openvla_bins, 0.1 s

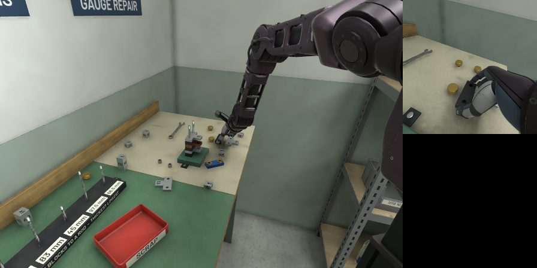R 79 16 962, -47 70 54, 31 -44 84, 38, tips 13 6 104, 13 75 106, 5 38 52, -8 36 47, -18 35 43. Base. Camera 1344, 2 -88 -47

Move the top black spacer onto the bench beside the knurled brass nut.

128 130 129 128 128 128 73 128 128 128 128 128 128 128 128 128 128 128 128 128 128 128 128 128 128
